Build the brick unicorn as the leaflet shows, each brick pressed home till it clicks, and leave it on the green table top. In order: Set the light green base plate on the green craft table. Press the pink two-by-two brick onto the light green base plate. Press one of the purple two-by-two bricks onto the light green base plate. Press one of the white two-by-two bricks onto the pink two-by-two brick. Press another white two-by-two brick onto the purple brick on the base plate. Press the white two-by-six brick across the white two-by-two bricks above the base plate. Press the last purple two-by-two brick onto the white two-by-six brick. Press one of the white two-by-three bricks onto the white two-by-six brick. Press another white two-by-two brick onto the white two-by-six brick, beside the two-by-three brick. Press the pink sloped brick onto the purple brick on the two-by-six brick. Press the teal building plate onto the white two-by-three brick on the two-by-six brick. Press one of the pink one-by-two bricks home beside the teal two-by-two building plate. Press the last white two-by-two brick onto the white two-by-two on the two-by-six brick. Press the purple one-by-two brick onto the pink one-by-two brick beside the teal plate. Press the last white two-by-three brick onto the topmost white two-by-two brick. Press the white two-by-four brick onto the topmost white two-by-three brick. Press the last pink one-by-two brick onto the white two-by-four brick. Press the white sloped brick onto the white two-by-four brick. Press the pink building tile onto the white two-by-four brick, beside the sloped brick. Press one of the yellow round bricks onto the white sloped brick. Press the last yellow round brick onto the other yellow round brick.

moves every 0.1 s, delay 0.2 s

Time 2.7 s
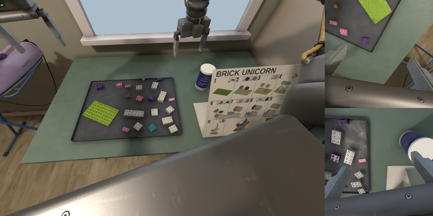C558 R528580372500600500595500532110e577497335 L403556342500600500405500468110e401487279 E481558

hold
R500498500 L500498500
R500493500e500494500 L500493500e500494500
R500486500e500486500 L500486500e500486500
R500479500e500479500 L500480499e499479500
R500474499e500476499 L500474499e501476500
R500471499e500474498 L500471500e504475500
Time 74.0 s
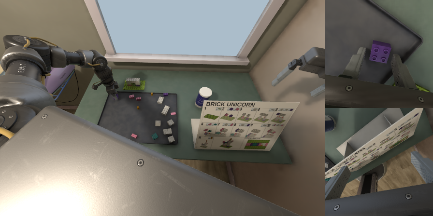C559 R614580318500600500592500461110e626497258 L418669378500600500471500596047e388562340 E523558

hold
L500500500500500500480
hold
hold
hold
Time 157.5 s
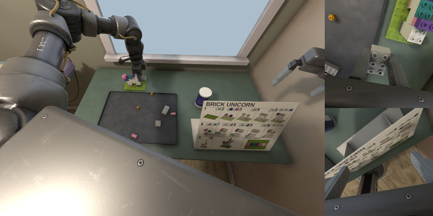C559 R614580318500600500592500461110e626498258 L463637392500600499503501600030e422542355 E523558

L487508527
L495513512
L499512502
hold
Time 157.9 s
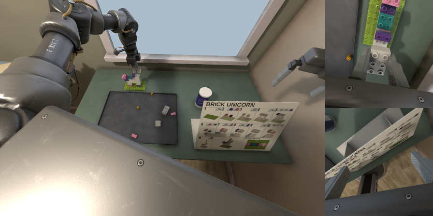C559 R614580318500600500592500461110e626498257 L455637407500600500505500600030e429543356 E523558

hold
hold
hold
L502501499
L503503498
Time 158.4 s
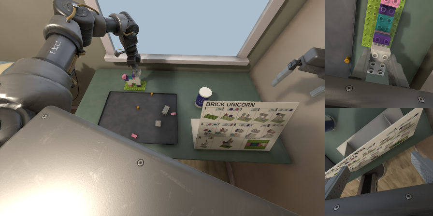C559 R614580318500600500592500461110e626498258 L455640407500600500505500600030e430546356 E523558

L502509498
L500513499
L498514500
L498512500
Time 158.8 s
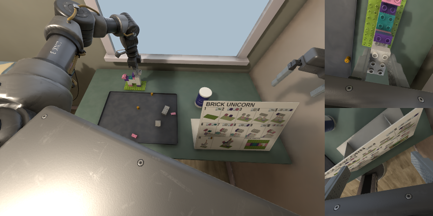C559 R614580318500600500592500461110e626498258 L456641407500600500505500600030e430546356 E523558

L498508500
L499504500
L501502500
hold
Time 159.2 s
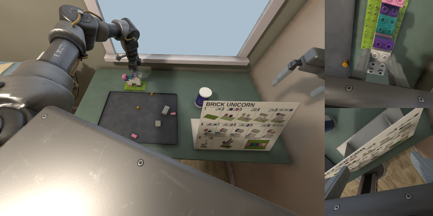C559 R614580318500600500592500461110e626498258 L455646407500600500505500600030e431550356 E523558

L500501501
L498501501
L498501500
L498501498
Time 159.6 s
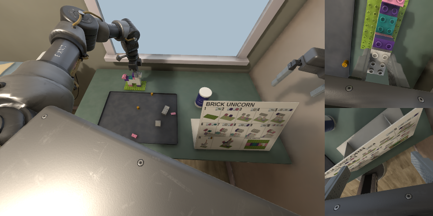C559 R614580318500600500592500461110e626498258 L456646407500600500505500600030e431550357 E523558

L500501498
L502501499
L501501500
L499502500
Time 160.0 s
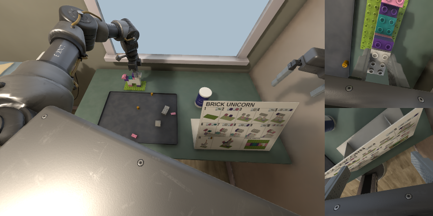C559 R614580318500600500592500461110e626498258 L455646407500600500505500600030e430550357 E523558

L498504500
L499507501
L499510501
L499512501
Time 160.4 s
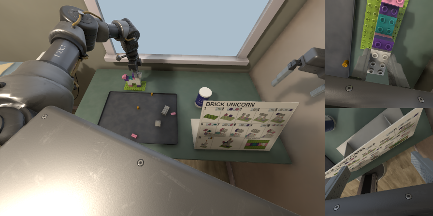C559 R613580318500600500592500461110e626498258 L455646407500600500505500600030e430550357 E523558

hold
hold
L499509501
L499506500
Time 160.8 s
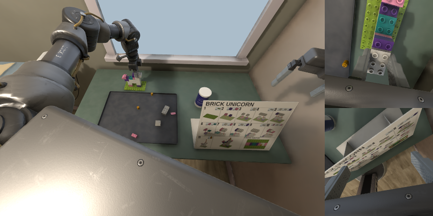C559 R613580318500600501592501461110e626498259 L455646408500600500505500600030e431551358 E523558

L499505500
hold
hold
hold
